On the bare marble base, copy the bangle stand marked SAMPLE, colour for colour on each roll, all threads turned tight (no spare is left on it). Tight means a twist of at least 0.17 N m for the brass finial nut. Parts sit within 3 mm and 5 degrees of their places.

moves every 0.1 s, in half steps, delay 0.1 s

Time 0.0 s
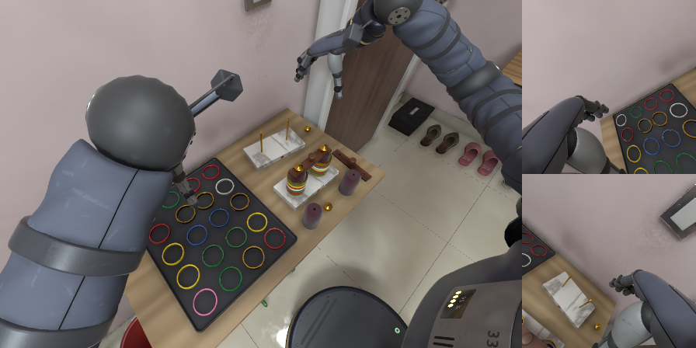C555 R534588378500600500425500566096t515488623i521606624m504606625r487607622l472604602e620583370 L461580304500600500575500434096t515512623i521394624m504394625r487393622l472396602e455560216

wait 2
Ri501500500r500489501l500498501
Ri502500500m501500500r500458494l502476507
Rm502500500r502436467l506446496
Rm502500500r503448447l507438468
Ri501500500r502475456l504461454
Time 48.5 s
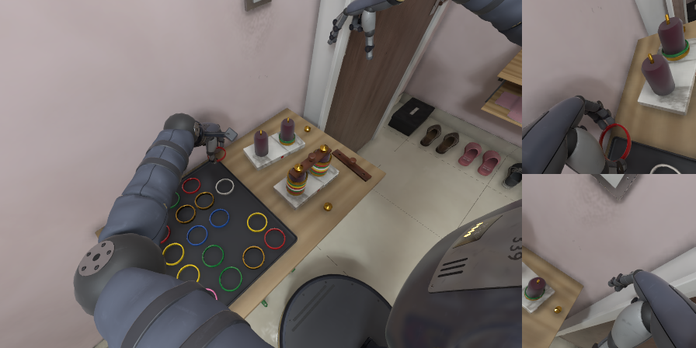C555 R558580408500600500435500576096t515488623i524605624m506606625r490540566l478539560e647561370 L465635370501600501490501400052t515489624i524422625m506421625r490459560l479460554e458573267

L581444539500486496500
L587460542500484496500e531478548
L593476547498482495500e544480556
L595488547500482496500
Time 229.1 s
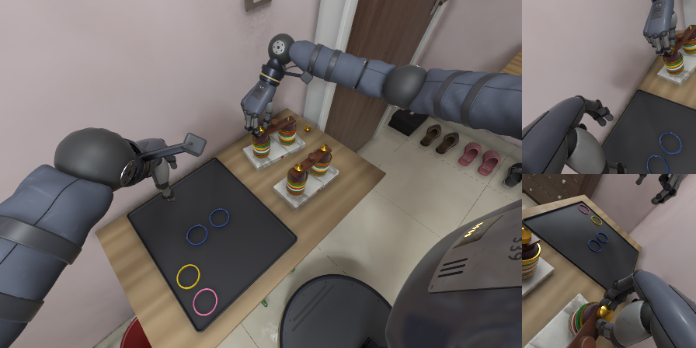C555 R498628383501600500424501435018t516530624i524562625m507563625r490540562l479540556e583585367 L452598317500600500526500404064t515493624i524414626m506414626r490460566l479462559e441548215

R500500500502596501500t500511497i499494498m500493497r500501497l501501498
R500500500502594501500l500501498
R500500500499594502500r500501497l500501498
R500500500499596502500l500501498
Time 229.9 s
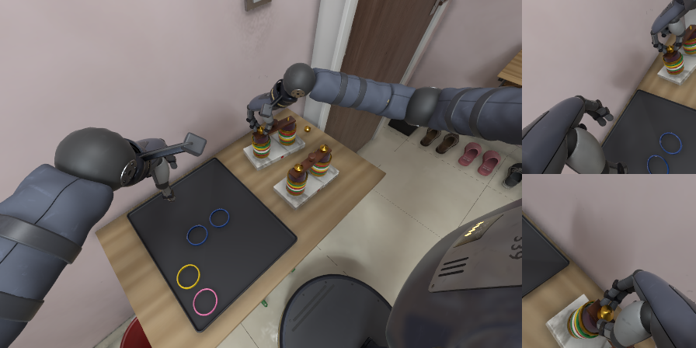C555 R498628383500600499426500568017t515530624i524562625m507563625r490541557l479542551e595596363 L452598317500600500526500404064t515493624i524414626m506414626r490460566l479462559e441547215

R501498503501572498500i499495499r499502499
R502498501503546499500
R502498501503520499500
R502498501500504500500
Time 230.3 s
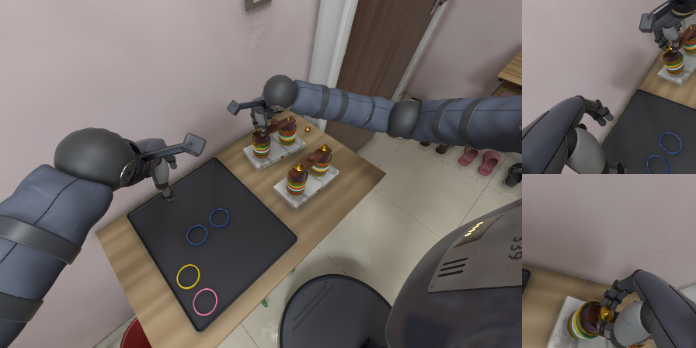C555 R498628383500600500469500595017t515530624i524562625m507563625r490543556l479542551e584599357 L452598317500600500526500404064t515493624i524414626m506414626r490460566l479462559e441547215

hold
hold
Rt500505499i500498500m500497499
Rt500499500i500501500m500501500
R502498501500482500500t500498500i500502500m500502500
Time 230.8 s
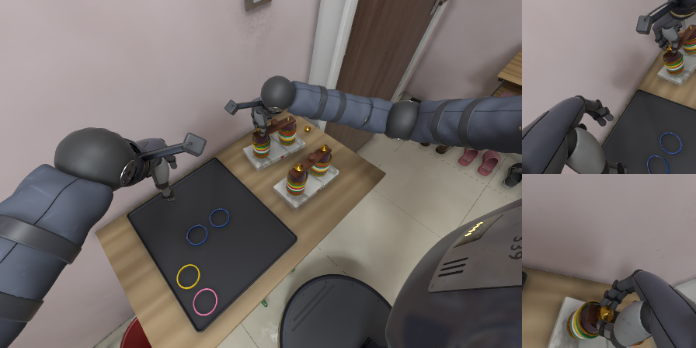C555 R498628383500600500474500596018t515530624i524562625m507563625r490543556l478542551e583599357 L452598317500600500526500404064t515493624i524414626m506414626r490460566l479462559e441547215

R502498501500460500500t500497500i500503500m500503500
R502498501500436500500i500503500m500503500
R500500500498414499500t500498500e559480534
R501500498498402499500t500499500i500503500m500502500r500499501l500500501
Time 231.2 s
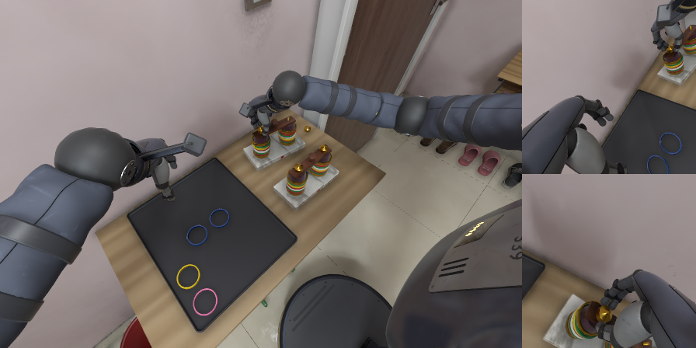C555 R498628384501600500441500581024t515526624i524565625m507566625r490543556l478542551e590598360 L452598317500600500526500404064t515493624i524414626m506414626r490460566l479462559e441547215

R500498500499400502500r500498504l500499502
R500498500499402502500i500502500r500499503l501498505
R500496500499404502500r500498506l500499503
R500498500497404501500r500500504l501498503
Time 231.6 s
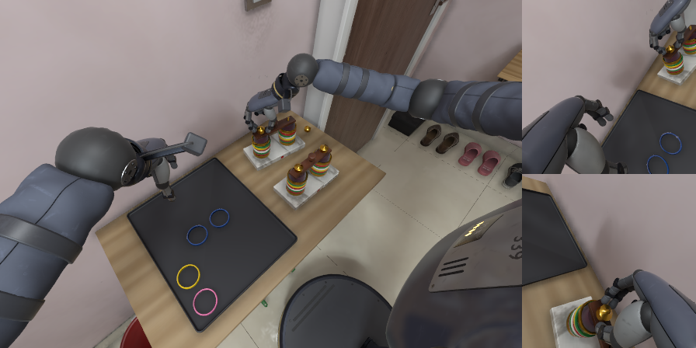C555 R498628384501600501404501528027t515526624i524568625m507568625r490542559l478541553e599592366 L452598317500600500526500404064t515493624i524414626m506414626r490460566l479462559e441547215

R498500499497406501500r500500504l501498503
R498500499497406501500r500500503
R498500499499402502500r500500502l500500502
R498500499499408502500r500500502
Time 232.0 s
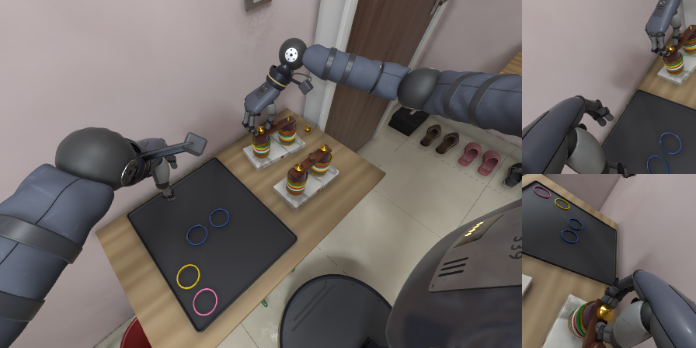C555 R498628384501600500409501459028t515526624i524568625m507568625r490541564l479538558e591586368 L452598317500600500526500404064t515493624i524414626m506414626r490460566l479462559e441547215

R499500497500424500500r500500502l500501501
R501500498500448500500
R500500500500476500500r500499501l500500501
hold
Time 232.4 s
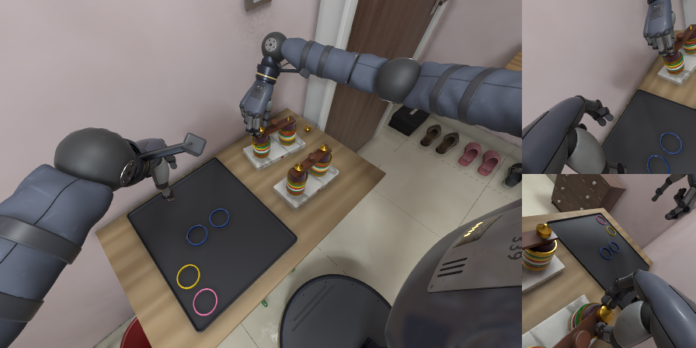C555 R498628383500600500447500415028t515526624i524568625m507568625r490541566l479539559e575579366 L452598317500600500526500404064t515493624i524414626m506414626r490460566l479462559e441547215

hold
R502500501
Rt500504500i500495500m499495500
hold
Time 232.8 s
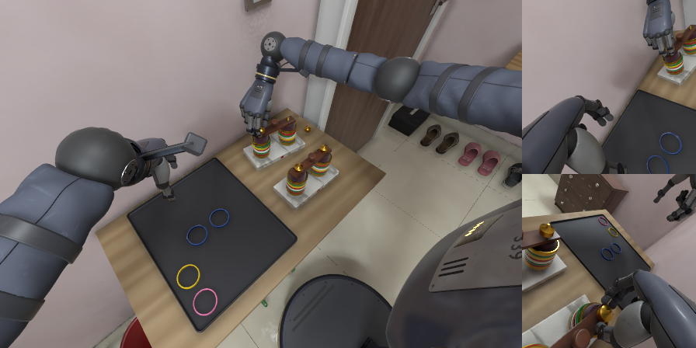C555 R498628383500600500448500415028t515526624i524568625m507568625r490540566l478539559e573578366 L452598317500600500526500404064t515493624i524414626m506414626r490460566l479462559e441547215

Rt500504500i500495500m500495500
Rt500504500i500495500m500495500
R500500500500498500500t500499500i500495500m500500499
Rt500502499i500499499m500498499
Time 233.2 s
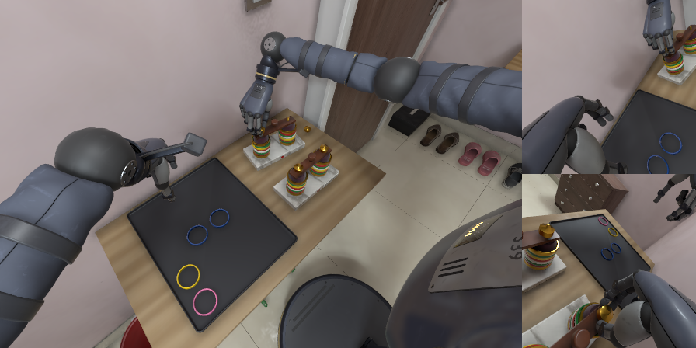C555 R498628383500600500448500415019t515529624i524562626m506563626r490540566l478539559e574578366 L452598317500600500526500404064t515493624i524414626m506414626r490460566l479462559e441547215

Rt501508498i499497499m500496498r500500498l501501499
Rt501511497i499497498m500495498r500500497l501501497
R502500501500512500500i499496499
R502500501500536500500i499495499m500495499r500500497l501500497
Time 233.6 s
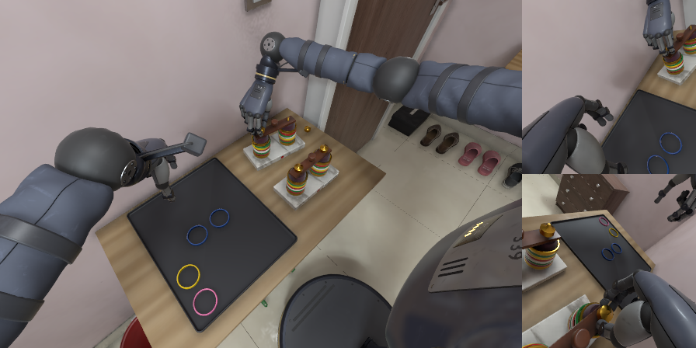C555 R498628383500600500448500414018t515530624i524562625m506563625r490540565l479539558e573578365 L452598317500600500526500404064t515493624i524414626m506414626r490460566l479462559e441547215

R502500501500560500500i499495499r500500497l501500498
R502500501502582501500m500494498l500500498
R502500501502594501500t501510498i499494498r500500497l500500498
R502500501500596500500t501511497m499493497l500500498
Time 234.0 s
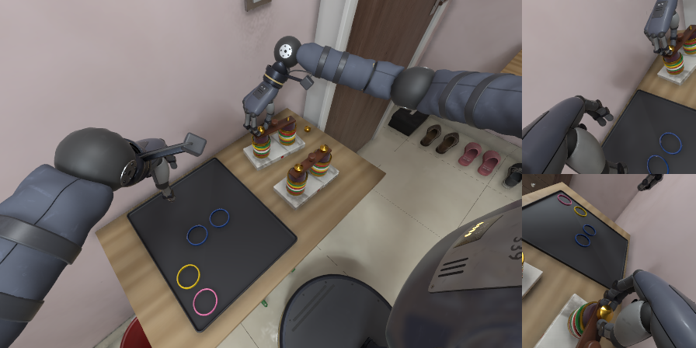C555 R498628383501600501418501443018t515530624i524562626m507563625r490540561l479540555e587585368 L452598317500600500526500404064t515493624i524414626m506414626r490460566l479462559e441547215

R500502500499594502500t501513497i499493498m499492497r500501497l500501498e551532492
R500502500499594502500r500501497l500501498
R502500501500596500500m500493498l500501498e511534481
R500500500501598498500r500501498
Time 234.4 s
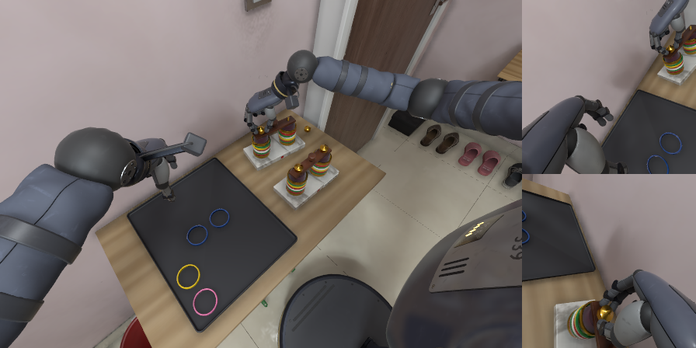C555 R498628383500600500401500511017t515530624i524561625m506562625r490541558l479540553e599592367 L452598317500600500526500404064t515493624i524414626m506414626r490460566l479462559e441547215

R500500500500598500500
R500502500502598501500
R499500502501594498500t502512496r499502499l500501499
R499500502501580498500
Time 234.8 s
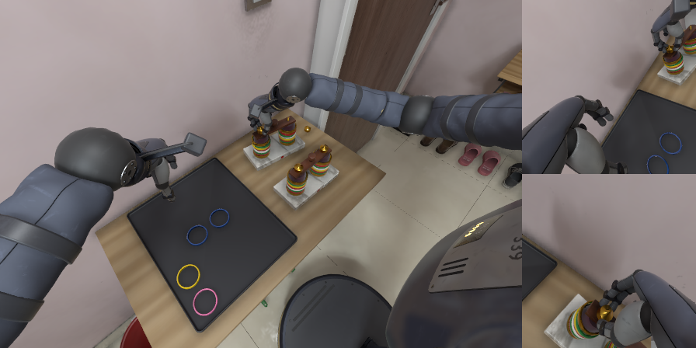C555 R498628383499600500441500581016t515531624i525562626m506562625r490541556l478541551e593599361 L452598317500600500526500404064t515493624i524414626m506414626r490460566l479462559e441547215

R500500500501560498500
R500500500501532498500
hold
hold
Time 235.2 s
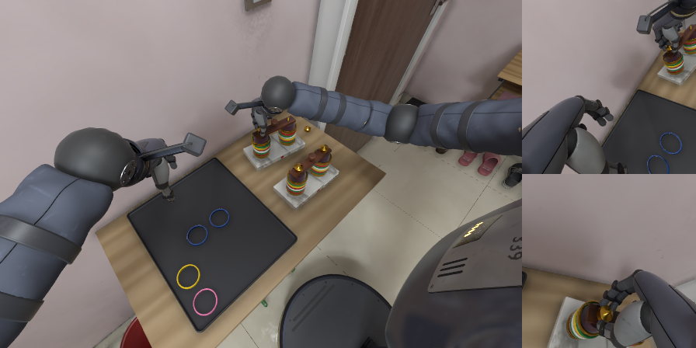C555 R498628383500600501474500596017t515530624i524561625m506561625r490543556l478542550e583601355 L452598317500600500526500404064t515493624i524414626m506414626r490460566l479462559e441547215

Rt502509498i499496499m500497499
R502500501500494500500t500502500i500499500m500499500
R502500501500474500500t500499500i500501500m500501500
R500500500498450499500t500498500i500502500m500502500e540490524
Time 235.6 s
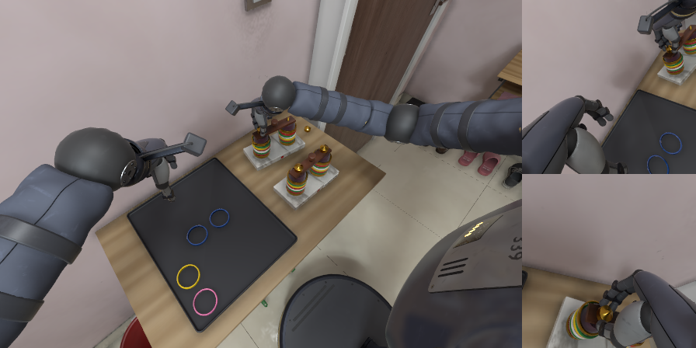C555 R498628383500600501469499595018t515529624i525562626m506562626r490543556l478542550e583601356 L452598317500600500526500404064t515493624i524414626m506414626r490460566l479462559e441547215

R500498500498426499500t499497500i500504500m500504500
R502498501500410500500t499496500i500504500m500504500
R502498501499402502500
R500496500497402501500t500499500i500503500m500503500r500499502l500499501
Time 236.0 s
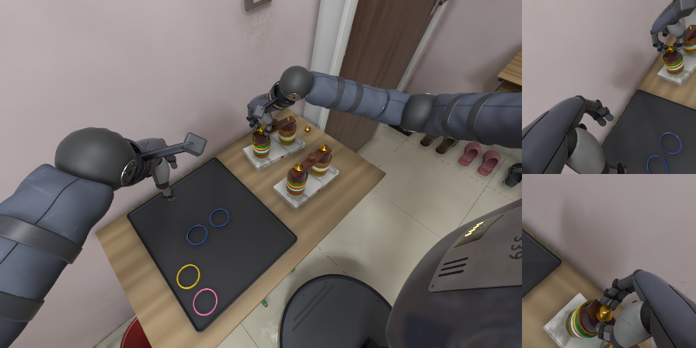C555 R498628383501600501422501562026t515525624i525566626m506566626r490543556l478542550e594598361 L452598317500600500526500404064t515493624i524414626m506414626r490460566l479462559e441547215

R500496500497404501500i499502500r500498506l501498505
R500498500499404502500r500499505l500498504
R499498502499404502500r500499503l501499506
R497500501497406501500r501498504
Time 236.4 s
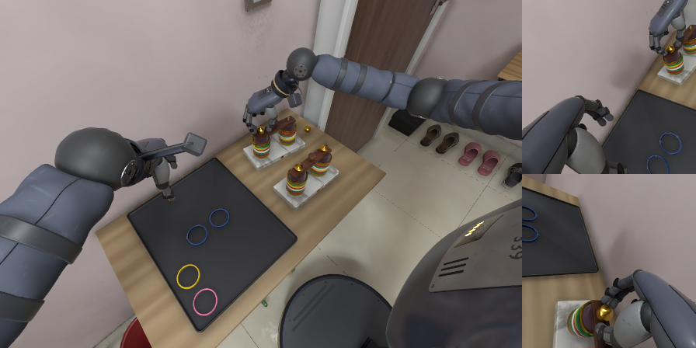C555 R498628384501600501400501495028t515525624i524568626m506568626r490541561l478540555e598591367 L452598317500600500526500404064t515493624i524414626m506414626r490460566l479462559e441547215

R498500499497404501500l501499504
R498500499500402500500r500499503l500500502
R498500499500414500500r500500502
R499500497500432500500l500500501
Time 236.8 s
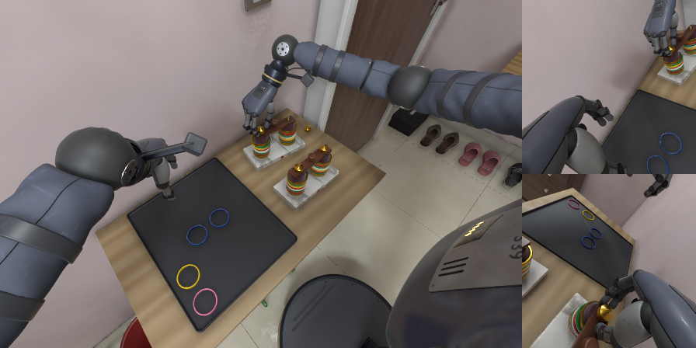C555 R498628384501600500428501430029t515525624i524568626m506568626r490539564l478539559e584584367 L452598317500600500526500404064t515493624i524414626m506414626r490460566l479462559e441547215

R501500498500458500500r500501501
R502498501
hold
hold
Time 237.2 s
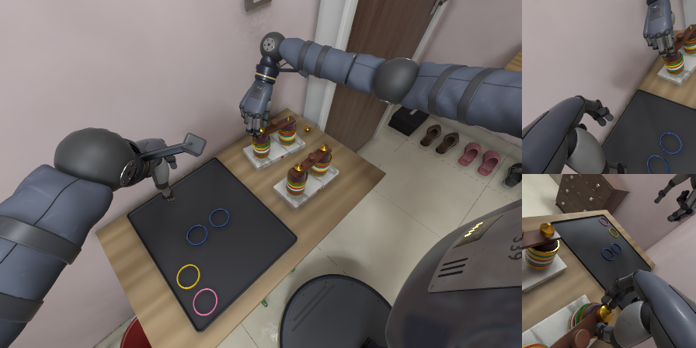C555 R498628383500600500448500414028t515525624i524568626m506568626r490540566l478539560e573578365 L452598317500600500526500404064t515493624i524414626m506414626r490460566l479462559e441547215

Rt500503500i500496500m500497500
Rt500505500i500494500m500494500
Ri500494500
Rt500505500i500494500m500494500
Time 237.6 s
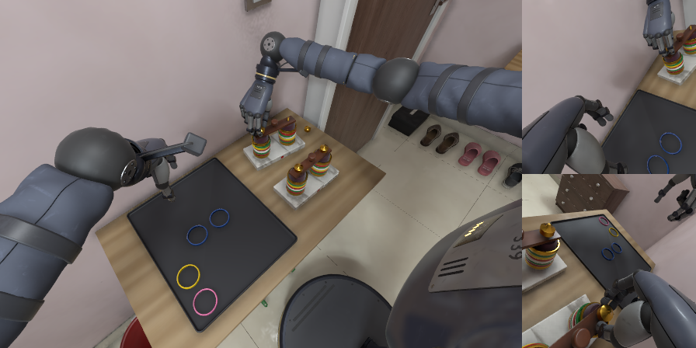C555 R498628384500600500448500415023t515527624i524565626m506566626r490540566l478539560e573578365 L452598317500600500526500404064t515493624i524414626m506414626r490460566l479462559e441547215

Rt500501500i500497499m500498499
Rt501506498i499496498m500496498r500500499l500500499
Rt502512497i499494498m500494497r500500497l501500497
Rt502514496i498493498m500493497
Rr500500497
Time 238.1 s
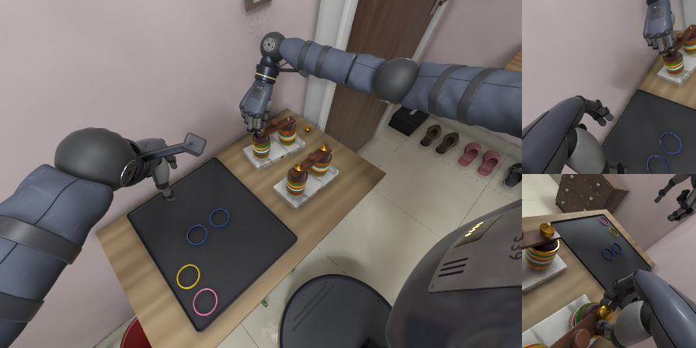C555 R498628383500600500448500415018t515530624i524562625m506563625r490540565l479539559e573578365 L452598317500600500526500404064t515493624i524414626m506414626r490460566l479462559e441547215

R500500500500520500500t501514496i498492497m500492497r500500497l501500497
R500500500500546500500t501513496
R502500501502570501500i499492498r500500497
R502500501502588501500m500493498r500500497l500500498
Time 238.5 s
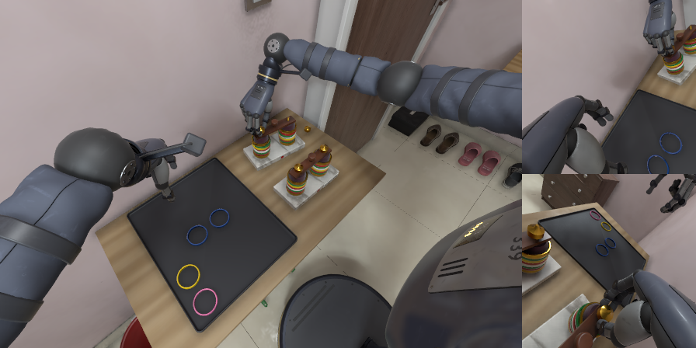C555 R498628383501600500435501424017t515530624i524562625m506562625r490540561l479539555e579582366 L452598317500600500526500404064t515493624i524414626m506414626r490460566l479462559e441547215

R502500501499596502500
R502500501499596502500e568524503
R500500500500594500500m499493497r499501498l500501498
R500500500500594500500
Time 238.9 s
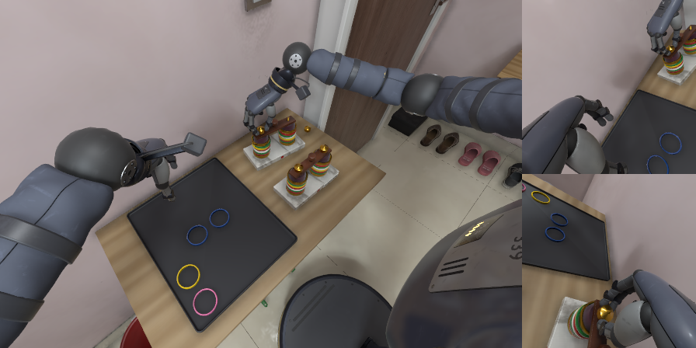C555 R498628383501600500401501483017t514530624i524562626m507563626r491540558l479539553e596590368 L452598317500600500526500404064t515493624i524414626m506414626r490460566l479462559e441547215

R500500500500596500500
R500500500500598500500t502514496r500502499l500501499
R500500500500600500500
R499500502500600500500
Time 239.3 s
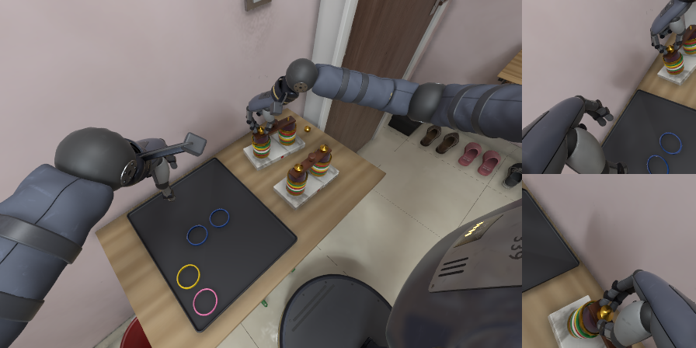C555 R498628383500600500415500552017t514530624i524562626m506562625r490541556l479540551e598594365 L452598317500600500526500404064t515493624i524414626m506414626r490460566l479462559e441547215

R499500502501590498500
R500500500501572498500
R500500500501548498500
hold
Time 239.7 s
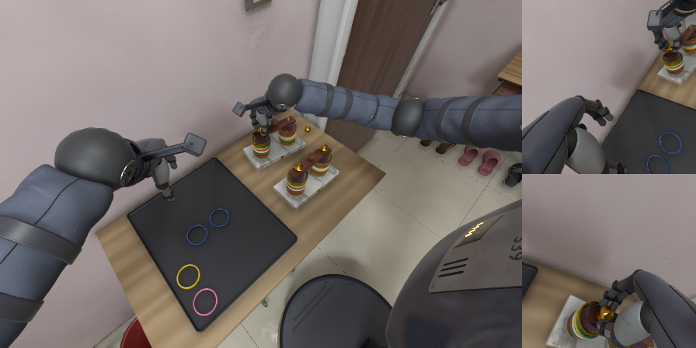C555 R498628383499600500465500593016t514530624i524561626m506562625r490542556l478541551e586599358 L452598317500600500526500404064t515493624i524414626m506414626r490460566l479462559e441547215

hold
hold
Rm500494498r500501500l500501500
Rt501506499i499497499m500497499
R502500501500496500500t500499500i500501500m500501500r500499500l500499500
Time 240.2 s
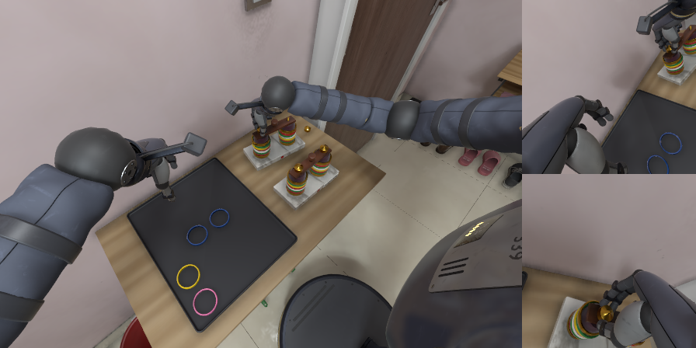C555 R498628383500600500473500596016t514530624i524561626m506562625r490542556l478541551e584599357 L452598317500600500526500404064t515493624i524414626m506414626r490460566l479462559e441547215

R502500501500476500500t500498500i500502500m500502500r500499500l500499500
R502498501500450500500t500498500i500503500m500503500
R502498501500426500500t500497500i500504500m500504500
R500498500498410499500t500497500e559476534
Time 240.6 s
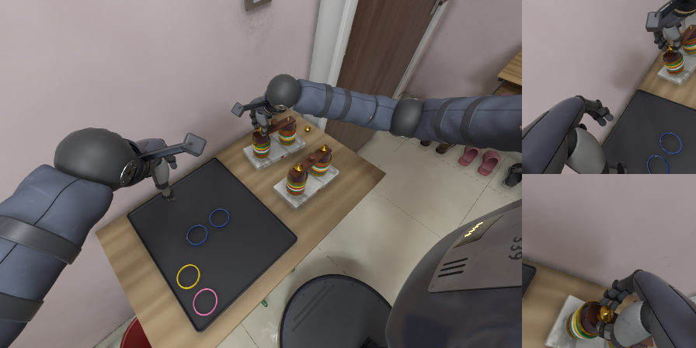C555 R498628383500600500455500589021t514528624i524564626m506564625r490542556l478541551e588599359 L452598317500600500526500404064t515493624i524414626m506414626r490460566l479462559e441547215

R500498500498402499500
R500496500499402502500t500499500i500503500m500502500r500500503l500500503
R500498500499404502500r500499503l501499503
R500498500499404502500t501500500i500501500r500499507l501499506
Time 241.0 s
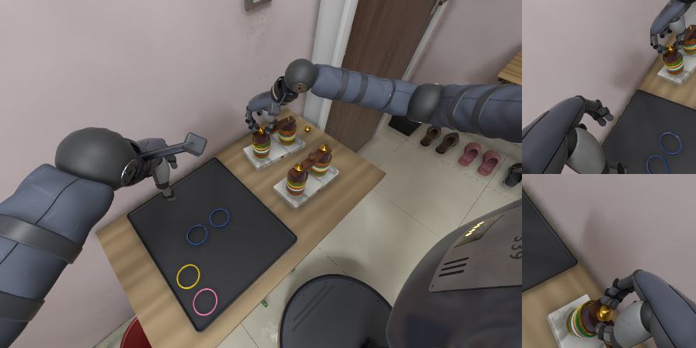C555 R498628383501600501408501539027t514525624i524567626m506567625r490542557l478541551e598593366 L452598317500600500526500404064t515493624i524414626m506414626r490460566l479462559e441547215

R499500502497404501500l501500504
R499500502497406501500l500500503
R498500499497404501500r500500502l500500502
R499500497500402500500r500500502
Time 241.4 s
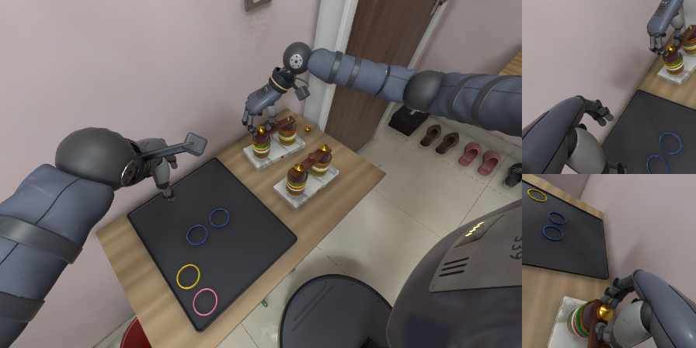C555 R498628384501600500405501469028t515525624i524568626m506568625r490541563l478540557e594587368 L452598317500600500526500404064t515493624i524414626m506414626r490460566l479462559e441547215

R498500499500414500500
R500500500500432500500r500500502l500500501
R501500498500458500500
hold
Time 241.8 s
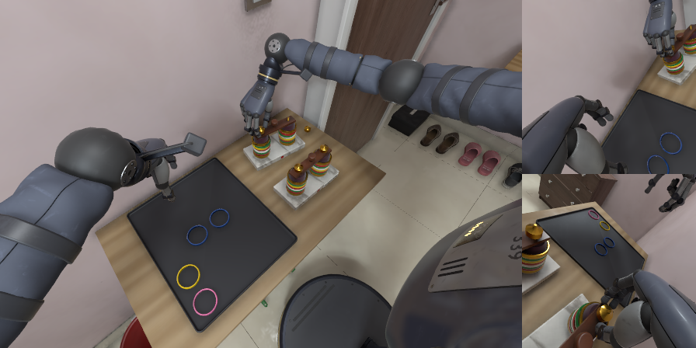C555 R498628384500600500442500418028t515525624i524568626m506568625r490541565l478540559e576579366 L452598317500600500526500404064t515493624i524414626m506414626r490460566l479462559e441547215

Rl501499501
hold
Rt500502500i499496500m501497500
Rt500505500i499494500m501495500
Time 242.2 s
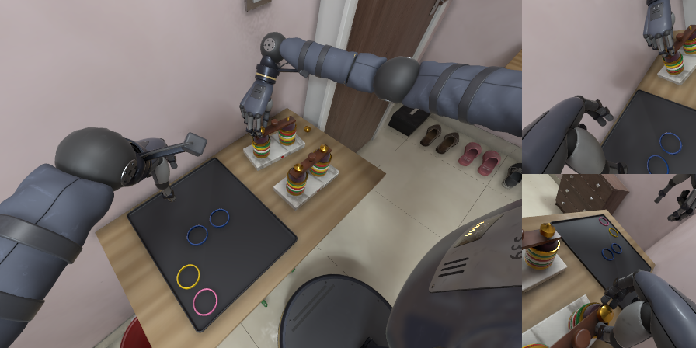C555 R498628383500600500448500414028t515525624i524568626m506568625r490541566l479539560e573578365 L452598317500600500526500404064t515493624i524414626m506414626r490460566l479462559e441547215

Ri500493500m500495500
Rt500504500i500493500m500495500
Rt500499500i500498499m500495500
Rt500501500i499497499m500499500
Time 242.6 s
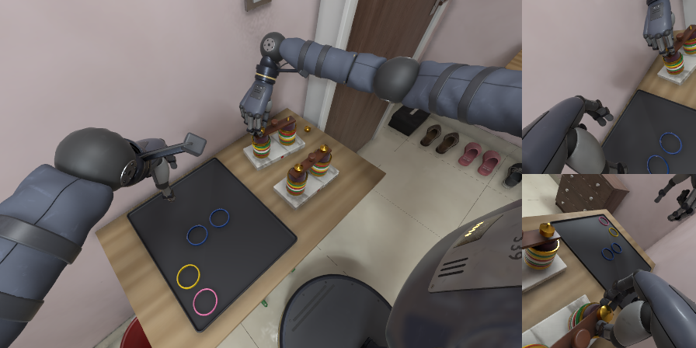C555 R498628383500600500448500415020t515528625i524563626m506563626r490541566l479539560e573578365 L452598317500600500526500404064t515493624i524414626m506414626r490460566l479462559e441547215

Rt501508498i499495498m500497498r500500499l500500499
Rt501514496i499492498m499495497r500500497l500500497
Rt501511497i499493498m500496498l501500497
R501498503500520500500r500500497
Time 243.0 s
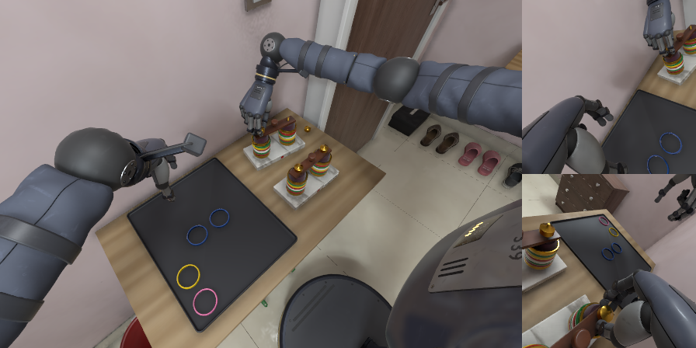C555 R498628383500600500448500415017t515530624i524561626m506562625r490541564l479539558e573578365 L452598317500600500526500404064t515493624i524414626m506414626r490460566l479462559e441547215

R499498502500546500500r500500497l501501497
R501498503502570501500m500495498
R501500503502588501500t501510497i498492498r500500497
R501500503499596502500t501512497m499494498r499500497l500500498
